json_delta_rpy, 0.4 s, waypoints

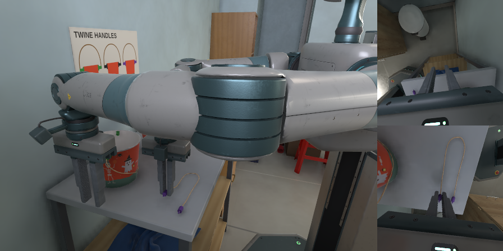R 564 125 46, 1 1 -100, -94 34 0, 12. L 728 249 112, 0 0 -100, 94 -34 0, 30. Base. Camera 507 700 470, -1 -94 -35, -100 0 2

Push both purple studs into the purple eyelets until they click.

{"right": {"position": {"x": -31.6, "y": -133.0, "z": 48.8}, "rotation": {"roll": -0.1, "pitch": 0.3, "yaw": 0.0}, "grip": 0.00}, "left": {"position": {"x": -60.4, "y": -22.9, "z": -15.3}}}
